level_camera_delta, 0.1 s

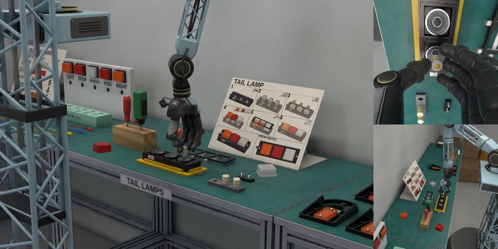R -13 578 2069, 3 100 4, 69 -5 73, 17, tips 0 -19 175, 30 14 177, 0 21 179, -30 14 176. Camera 669, 0 24 97, 100 0 0

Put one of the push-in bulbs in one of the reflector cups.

R500504500501500500485t500506498i500500500m500491497r500500500
